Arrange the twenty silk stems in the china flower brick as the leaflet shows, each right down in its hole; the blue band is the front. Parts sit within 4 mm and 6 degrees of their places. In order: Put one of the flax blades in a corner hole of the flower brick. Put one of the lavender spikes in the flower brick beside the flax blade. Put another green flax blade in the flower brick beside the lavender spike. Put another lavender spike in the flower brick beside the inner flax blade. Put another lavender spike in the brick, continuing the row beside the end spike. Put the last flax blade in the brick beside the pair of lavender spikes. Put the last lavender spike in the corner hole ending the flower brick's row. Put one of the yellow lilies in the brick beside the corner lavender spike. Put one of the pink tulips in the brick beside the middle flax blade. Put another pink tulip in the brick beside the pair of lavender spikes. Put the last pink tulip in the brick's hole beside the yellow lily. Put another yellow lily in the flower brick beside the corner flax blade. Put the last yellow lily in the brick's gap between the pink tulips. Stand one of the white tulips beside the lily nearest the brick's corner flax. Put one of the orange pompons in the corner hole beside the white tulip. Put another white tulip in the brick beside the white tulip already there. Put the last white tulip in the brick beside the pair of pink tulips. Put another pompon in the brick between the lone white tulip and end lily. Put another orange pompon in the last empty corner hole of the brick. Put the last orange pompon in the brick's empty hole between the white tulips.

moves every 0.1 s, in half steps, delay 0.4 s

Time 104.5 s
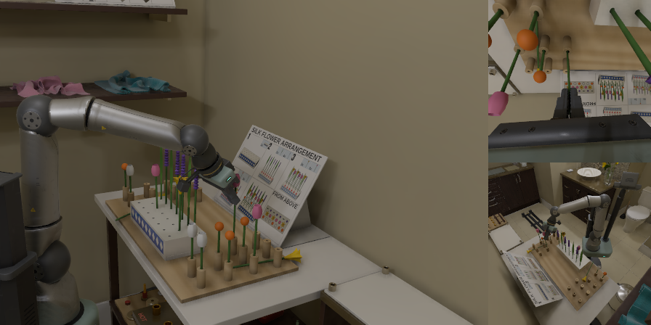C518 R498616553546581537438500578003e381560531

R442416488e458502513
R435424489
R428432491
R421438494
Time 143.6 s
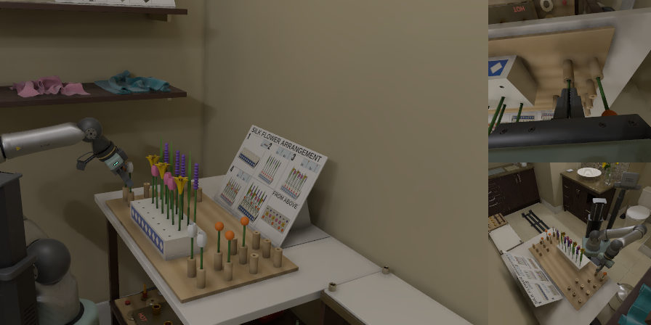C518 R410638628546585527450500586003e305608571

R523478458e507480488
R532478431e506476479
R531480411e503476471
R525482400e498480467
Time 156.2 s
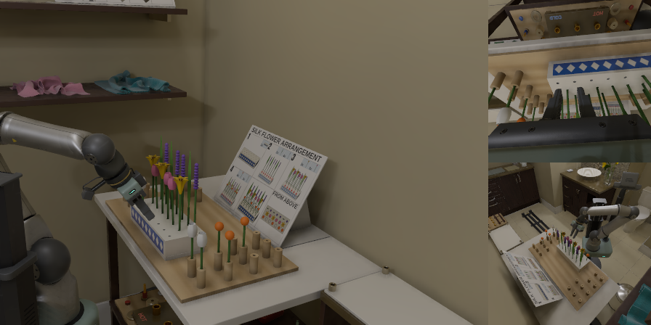C518 R442628544545585528449499586025e328576549

R558528456
R551534486
R546540508
R536538518
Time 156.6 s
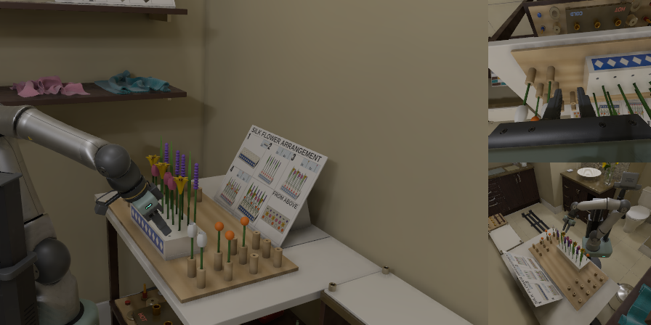C518 R457629524545585528449499586025e347566541

R526530517
R515518510
R507508505
hold
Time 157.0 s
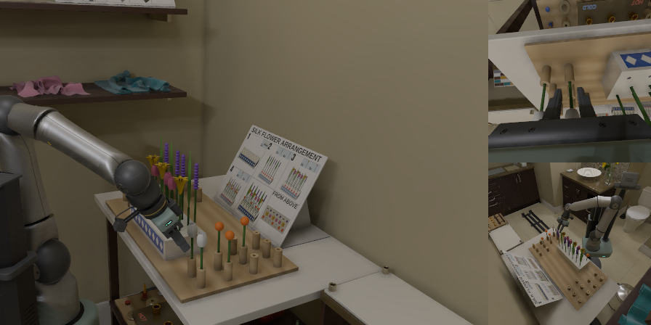C518 R468637520545585528449499586025e361562535

hold
R500500500500500500475
hold
hold
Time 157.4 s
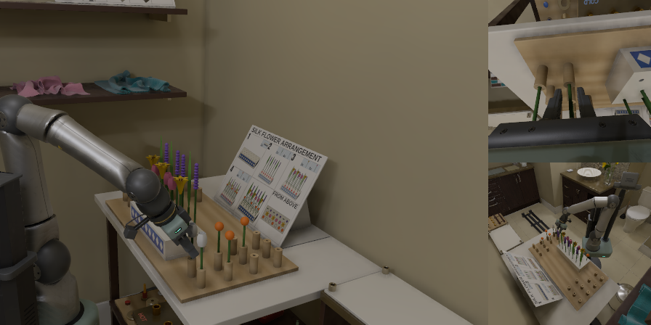C518 R472641522546585527449500586025e365561533

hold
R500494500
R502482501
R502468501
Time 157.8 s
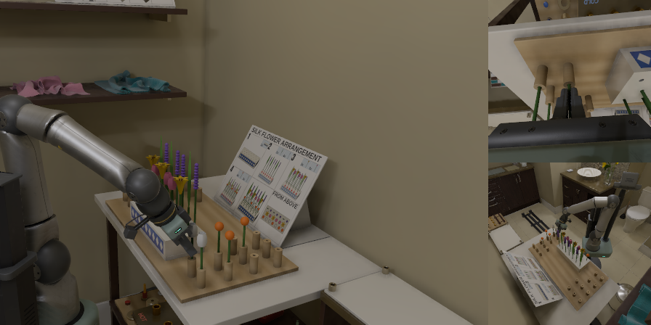C518 R472641522546585527449500586004e365561533

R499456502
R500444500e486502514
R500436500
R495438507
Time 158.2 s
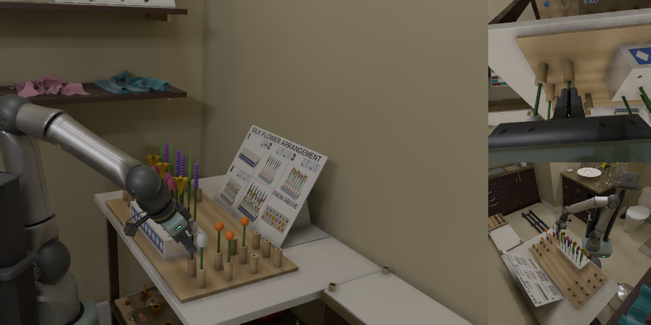C518 R472638522546585527449500586004e364561533

R484448519
R470460538
R454468557
R440476569e429524532
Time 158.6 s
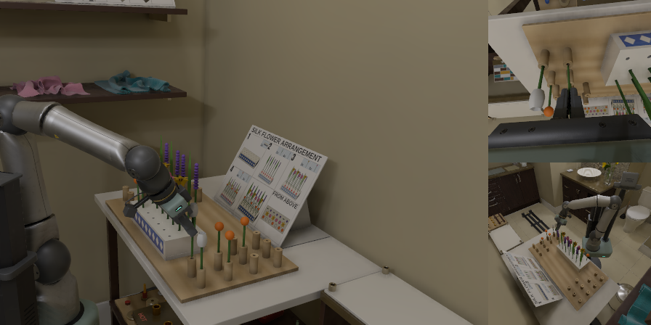C518 R472626522546585527449500586003e361561535

R434482573e426530535
R436486574e428532530
R437488576e432534525
R440492580e437536524
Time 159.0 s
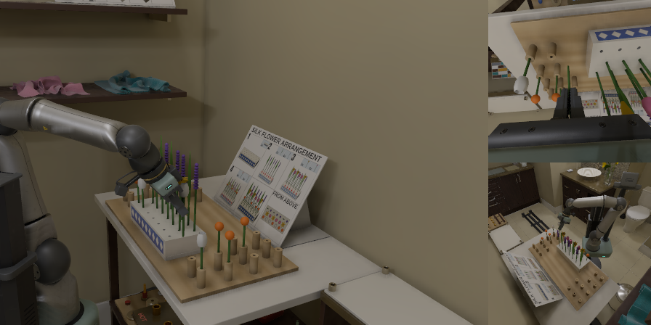C518 R464617532546585527449500586003e352564539

R444494581e442538522
R448494583e450536519
R453496587e457534517
R458500589e464530516
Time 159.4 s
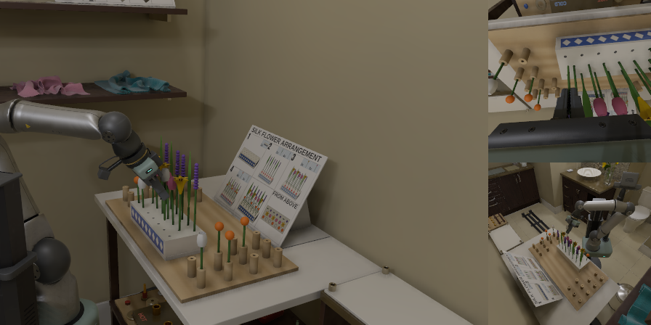C518 R450614549546585527449500586003e335571546

R465504589e473526515
R473514578e480520512
R485526554e488514508
R493530529
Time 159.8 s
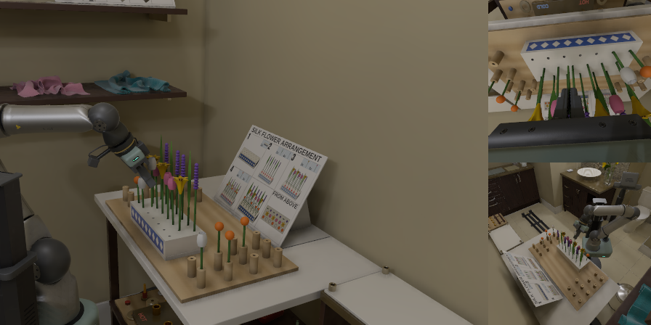C518 R439613567546585527449500586003e324579550

R497532512
R499526502
R500518500
R500510500
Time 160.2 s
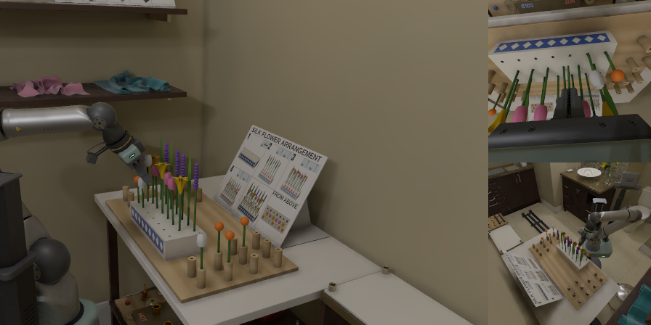C518 R434618582546585527449500586003e319584553

hold
hold
hold
R501506498
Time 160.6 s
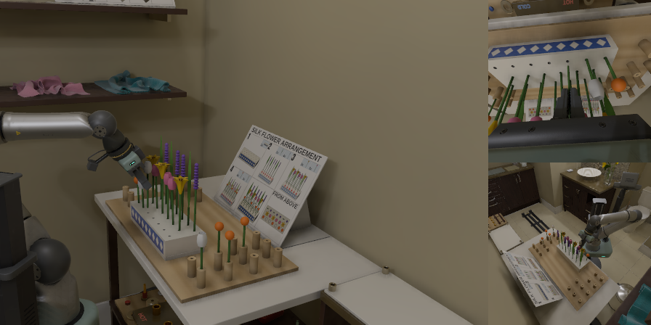C518 R433623583546585527449500586003e318585553

R501514498
R500520500
R500524500e500502506
R500534500
R500544500
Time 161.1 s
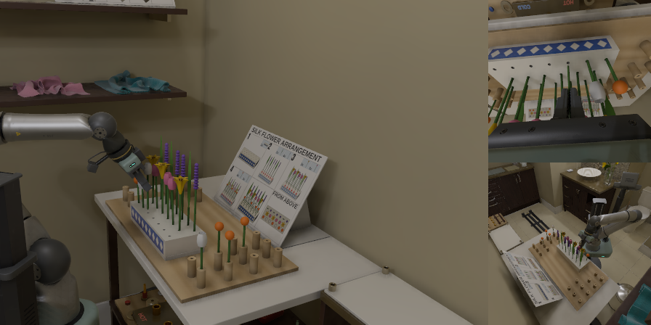C518 R433624582546585527449500586003e318585553

R500544500
R500538500
R500526500e500502504
R500514500e500502506
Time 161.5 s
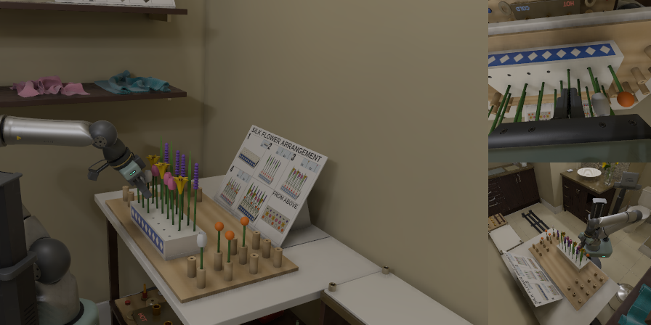C518 R433630582546585527449500586003e317585553

R500506500e501500503
hold
hold
R500500500
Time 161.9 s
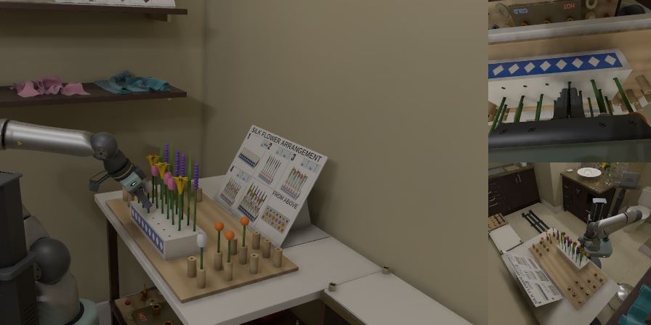C518 R434638582546585527449500586003e317585552

R500500500500500500515
hold
hold
hold
R498498499
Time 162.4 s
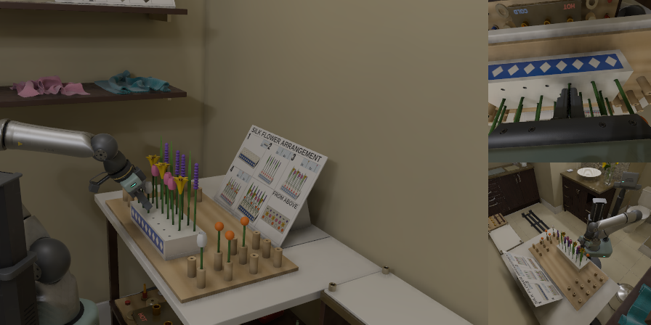C518 R434638582546585527449500586003e317585553

R491490494
R482480491
R472470484
R468464479
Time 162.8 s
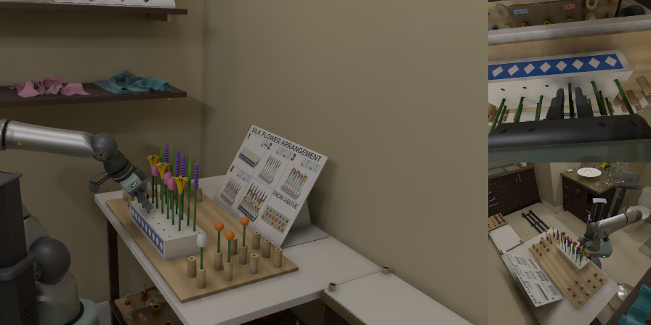C518 R434638582546585527449500586018e317585553

R481474471
R501488464e501500498
R520496444e516484498
R532498425498500499503e527472491
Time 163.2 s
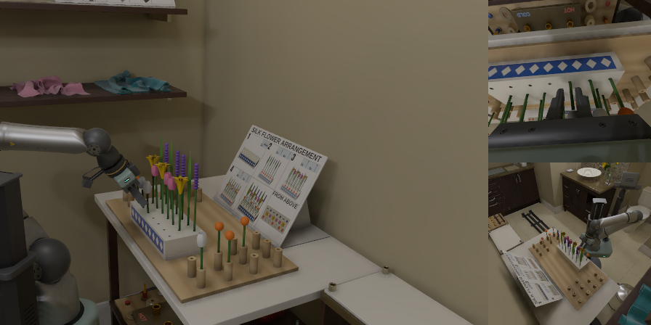C518 R429633580546585527449500586018e313588551

R541498413e537464487
R544498410499500502505e546458486
R548496407e553454485
R550496408498502499507
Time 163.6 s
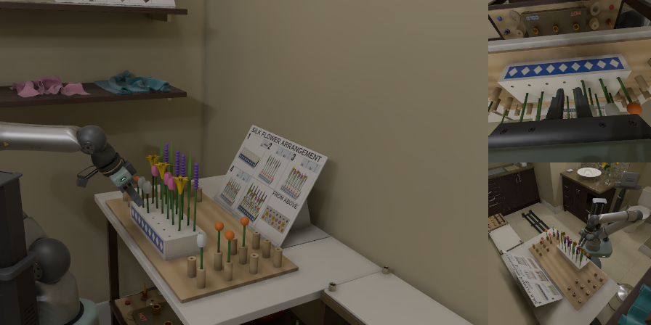C518 R430630569546585528449500586018e312588550

R551498410
R553498411
R554498412e572458477
R554498412e575462478
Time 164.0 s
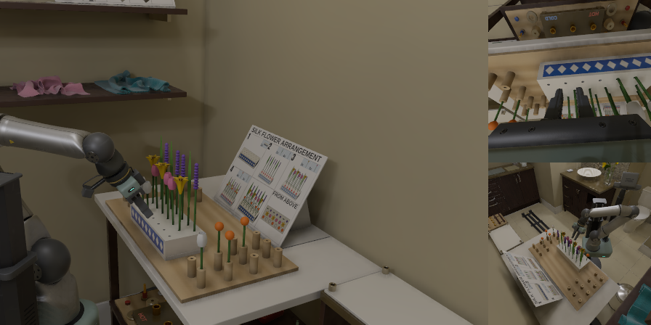C518 R440629550545585528449499586025e323579546

R556498413e578466473
R556500414e581470470
R558506420e585474469
R559512427
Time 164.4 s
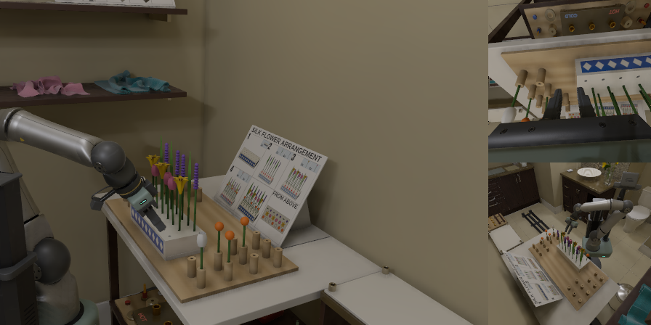C518 R452629530545585527449500586025e337570541

R557522449
R548528476
R543534500
R539540516
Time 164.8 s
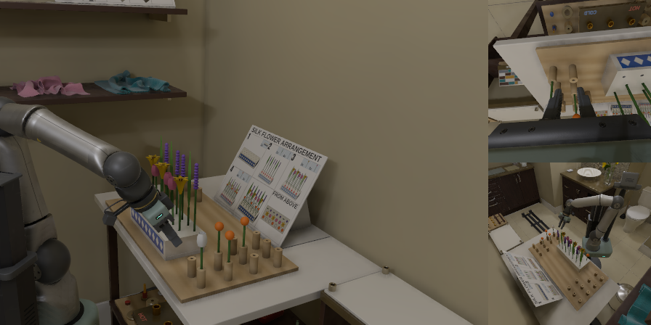C518 R465630512545585527449500586025e355563534

R531534519
R522524515
R510512508
R504504501
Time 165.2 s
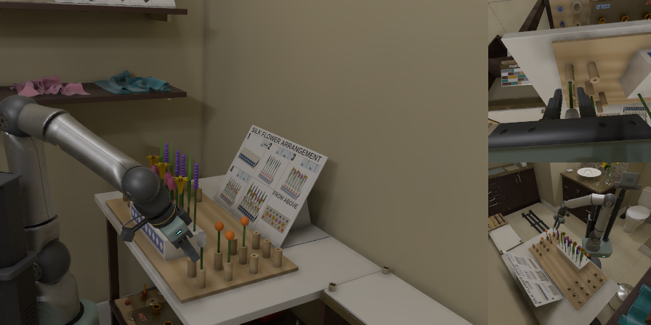C518 R475636508545585527449500586025e369560530

hold
R500500500
R500500500500500500475
R500500500
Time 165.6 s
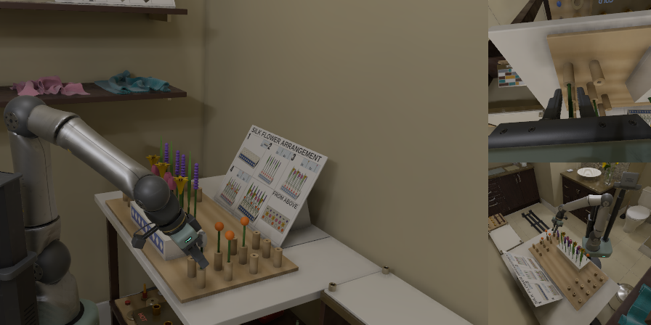C518 R479641510546585527449500586025e374560528

hold
hold
R500498500
R500490500
R498478499
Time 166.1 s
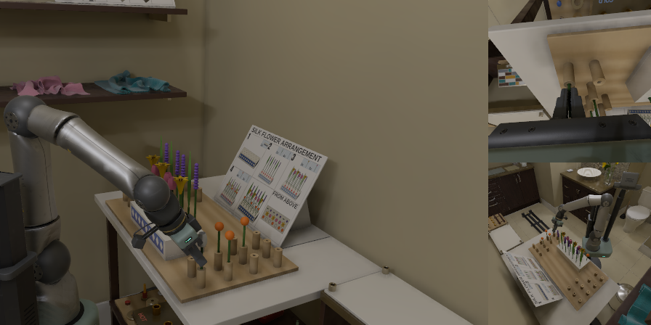C518 R479641510546585527449500586004e374560528

R498462499
R500450500
R500440500
R499436504
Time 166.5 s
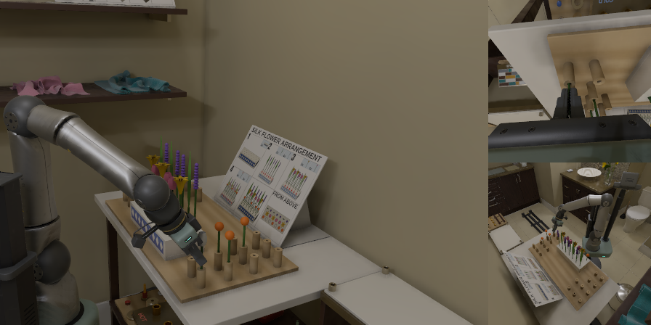C518 R479640510546585527449500586003e374560528

R490450515
R477470530
R460482553e444508523
R441488571e426514529
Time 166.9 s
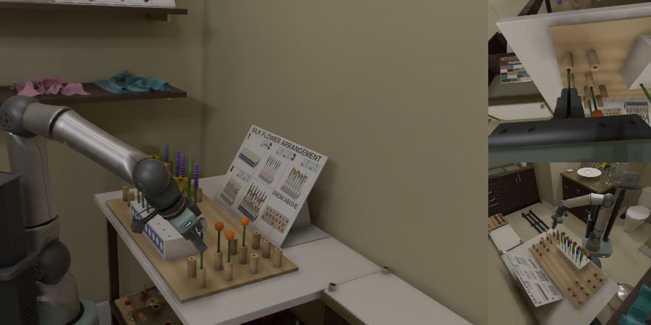C518 R479630510546585526449500586003e371560529

R430492578e414520528
R428496579e412526525
R430498580e415530524
R430496580e419534524
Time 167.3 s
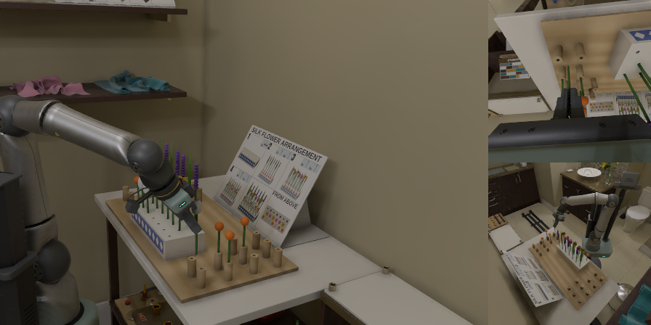C518 R474622517546585527449500586003e362561532

R438494585e428534523
R449492591e441532519
R461490592e457526515
R471488590e471520512
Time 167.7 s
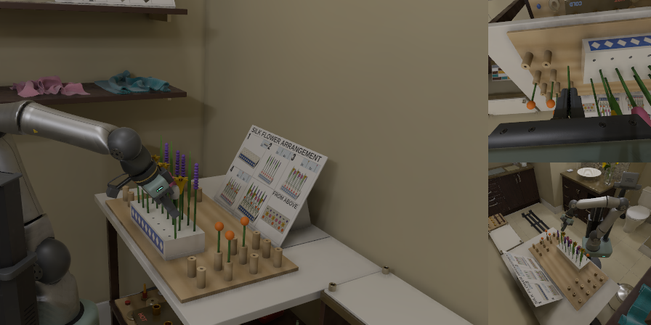C518 R458620534546585526450501586003e343567538

R485494569e486510509
R493500545e494504504
R498512521e497502501
R500524506
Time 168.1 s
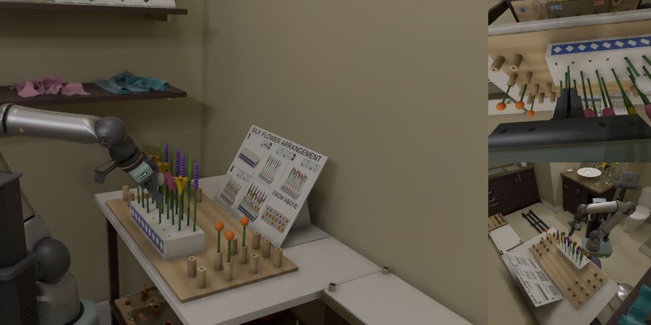C518 R446619553546585526450501586003e329574542

R500522500
R500514500
R500506500
R500502500
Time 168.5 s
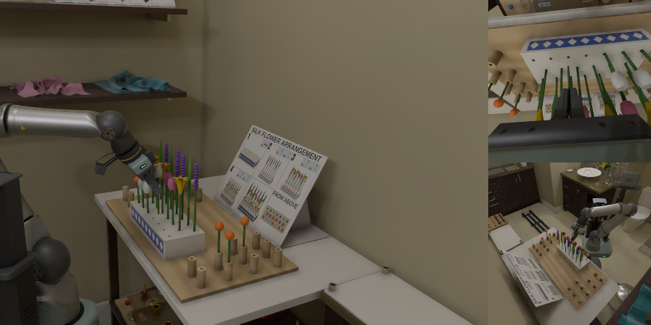C518 R444619564546585526449500586003e327575544

hold
hold
R500508500
R500516500
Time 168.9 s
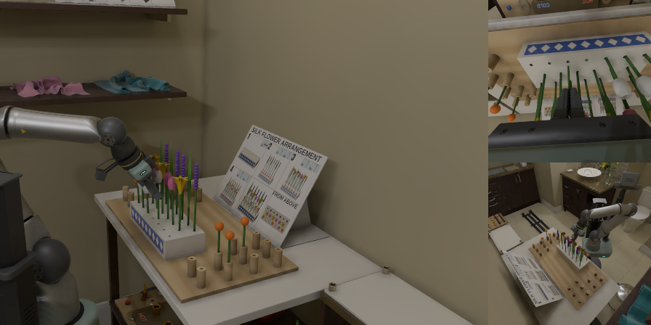C518 R444623565546585527449500586003e327576543

R498522499
R498526499
R500534500
R500542500e504498501
R501542498e504498501
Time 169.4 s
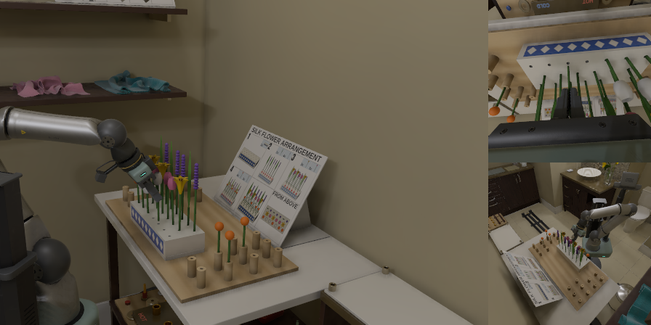C518 R444624565546585527449500586003e327576543

R500538500e505498498
R500526500e503498497
R500516500e503498499
hold
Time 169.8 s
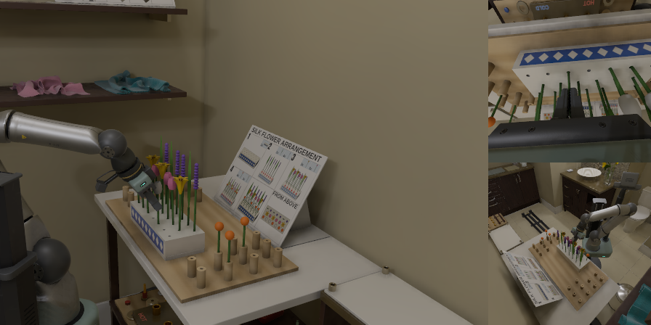C518 R444632564546585527449500586003e327575543

hold
R500502500500500500515
hold
hold
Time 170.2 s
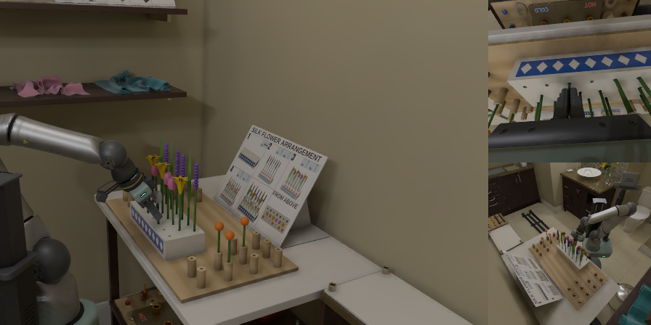C518 R444638564546585527449500586003e328575542

hold
R498498499
R491490496
R482480491
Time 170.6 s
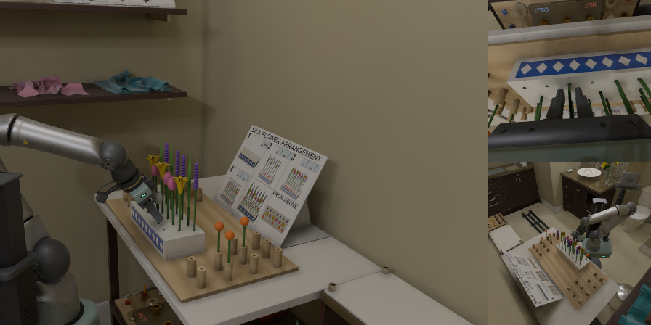C518 R444638564546585527449500586018e328575542

R472468484
R468462479
R483474472
R510490463500500500503e511492500
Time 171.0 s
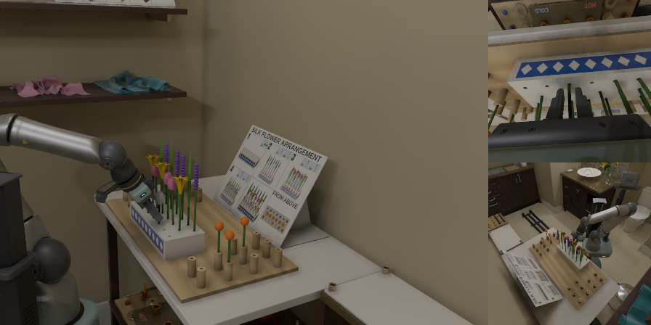C518 R443637564546585527449500586018e327575542

R538500448e540472497
R554502433500500500503e563458488
R569500429e578452482
R579498430e590452480
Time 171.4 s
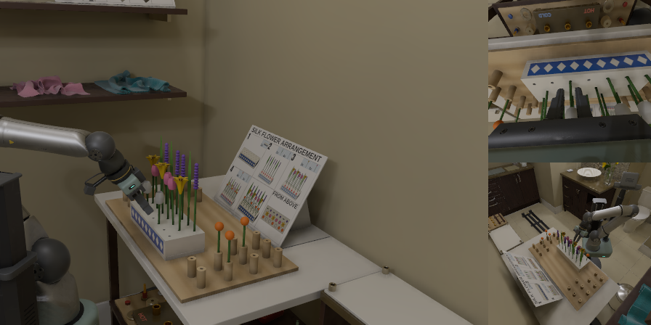C518 R438631559546585527449500586018e321580542

R586496435e597456478
R586496440e598462476
R589496445500502500500e600468475
R589500449e599476477
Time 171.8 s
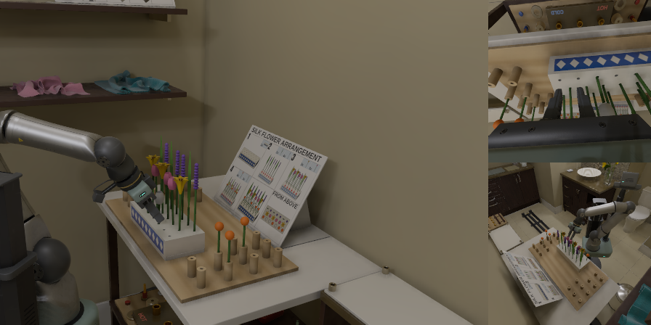C518 R449631546546585527449500586024e333571539

R579512465
R565522483
R552532504
R543538517
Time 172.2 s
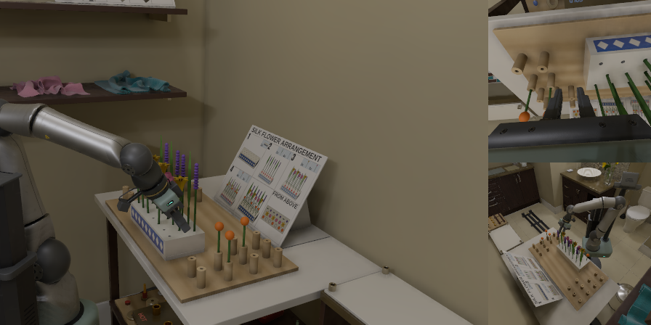C518 R468630533545585527449500586024e355563534

R531534519
R520526514
R510512508
hold
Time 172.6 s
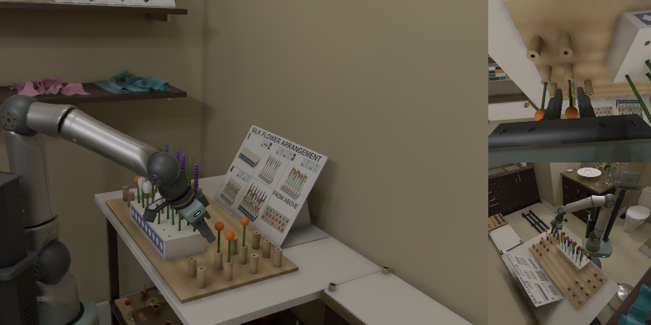C518 R483634528545585527449500586024e371560531

hold
hold
R500500500500500500476
hold
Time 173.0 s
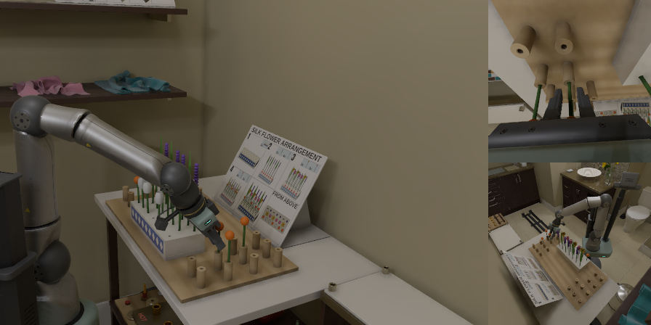C518 R488640532545585527450500586024e377560529

hold
hold
hold
R498490499
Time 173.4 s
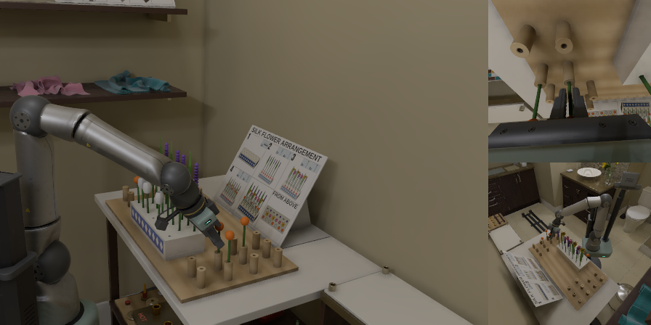C518 R488640532546585527450500586005e377560530

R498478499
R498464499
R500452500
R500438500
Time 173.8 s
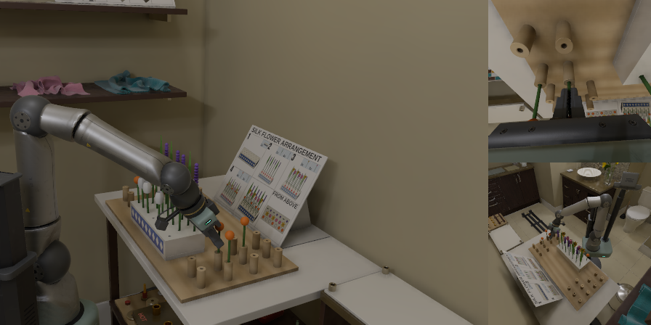C518 R488640532545585527450500586004e377560530

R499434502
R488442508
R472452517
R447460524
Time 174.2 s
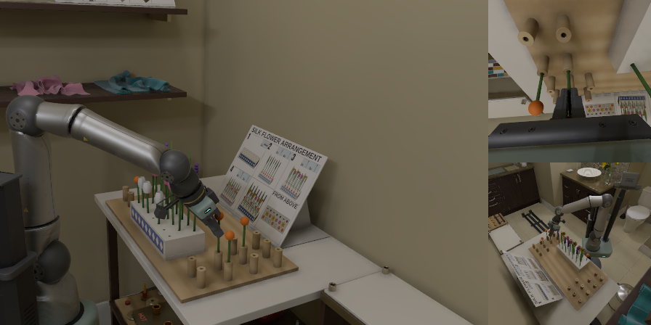C518 R488631532546585527450500586005e375560530

R426468529e423510521
R413474530e412516525
R409480528e409524522
R411486534e412530517
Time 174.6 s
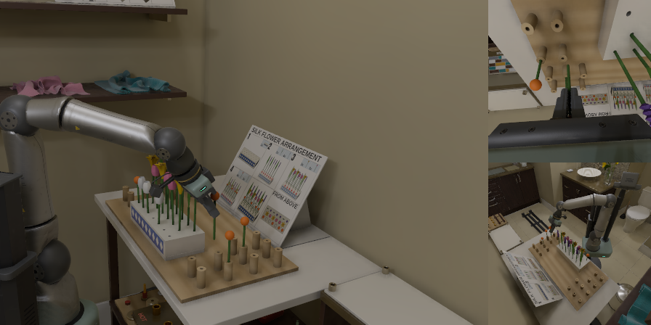C518 R484618534546585527450500586004e369560531

R417492542e416532516
R429498554e429530515
R443506561e445526513
R467518551e467518508
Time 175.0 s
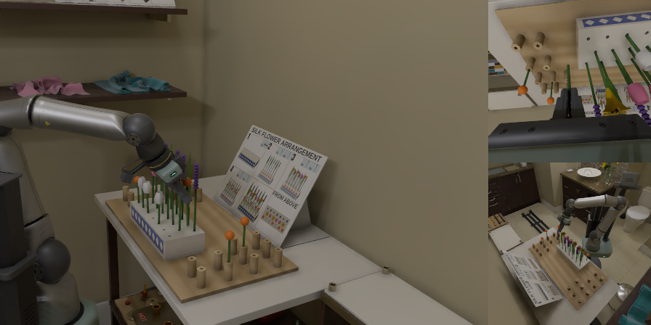C518 R465613540546585527450500587004e350564535

R486528535500498500500e485508505
R497534518
R498532506
R500522500
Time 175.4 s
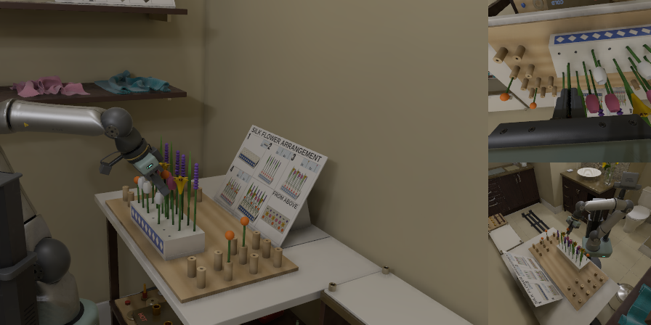C518 R450614552546585526450500586004e334571539

R500514500
hold
hold
hold
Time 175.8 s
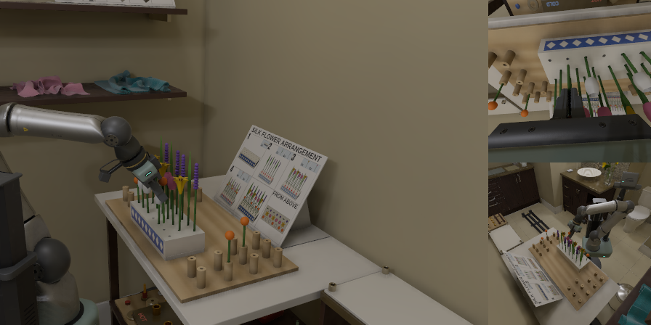C518 R449620555546585527449500586004e332572539

R503506499
R503514499
R500522500
R500526500
R500534500
